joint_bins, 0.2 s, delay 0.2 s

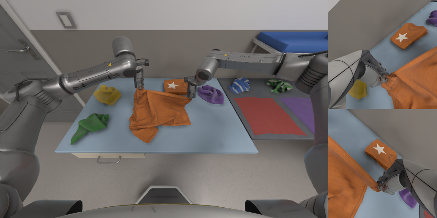R joints 83 58 -82 93 -108 62 -124, 653 -167 877, -17 -1 -99, 98 7 -17, 0, tips 18 46 134, 26 55 136, 5 53 135, -11 51 131. L joints 67 49 -54 114 59 -93 70, 653 134 956, -17 0 -98, -98 4 17, 0, tips 17 -40 135, 27 -54 136, 9 -55 137, -11 -51 131. Torso joints 644. Base. Head 0 48. Camera 135 0 1340, 67 0 -75, 0 -100 0

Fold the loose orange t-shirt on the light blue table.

130 131 129 132 130 133 133 0 128 128 128 128 128 128 128 128 128 128 128 128 131 129 130 131 133 123 131 0 128 128 128 128 128 128 128 128 128 128 128 128 128 128 128 128 128 128
